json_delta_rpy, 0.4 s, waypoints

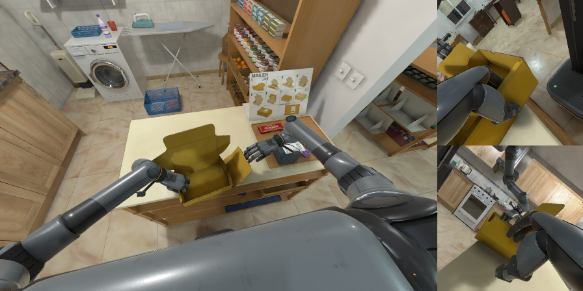R 439 -263 939, -8 56 -82, -13 81 57, 59, tips 17 9 124, 27 84 125, 6 85 124, -16 84 121. L 382 119 876, 1 0 -100, 27 96 0, 2, tips 23 -38 123, 25 -61 125, 6 -52 125, -14 -64 123. Base. Head -12 55. Camera 118 -16 1580, 56 -12 -82, -21 -98 0

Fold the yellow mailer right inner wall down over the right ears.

{"right": {"position": {"x": -9.2, "y": 53.1, "z": 20.0}, "rotation": {"roll": -0.7, "pitch": -0.1, "yaw": 0.4}, "grip": 0.61, "thumb": {"thumb_x": 0.0, "thumb_y": -0.3, "thumb_z": 0.0}, "index": {"index_x": 0.1, "index_y": -0.3, "index_z": 0.0}, "middle": {"middle_x": 0.0, "middle_y": 0.1, "middle_z": 0.3}, "ring": {"ring_x": -0.4, "ring_y": 0.1, "ring_z": 0.2}}, "left": {"position": {"x": 0.2, "y": 0.1, "z": -5.6}, "rotation": {"roll": 0.0, "pitch": 0.4, "yaw": -0.2}, "grip": 0.00, "thumb": {"thumb_x": -1.4, "thumb_y": -19.0, "thumb_z": -7.2}, "index": {"index_x": -1.3, "index_y": 9.6, "index_z": -2.7}, "middle": {"middle_x": 0.0, "middle_y": 9.7, "middle_z": -5.0}, "ring": {"ring_x": 0.3, "ring_y": 0.0, "ring_z": 0.0}}, "base": {"forward": 0.3, "left": 0.0, "turn_left": 0.0}, "head": {"pan": -0.2, "tilt": -0.1}}
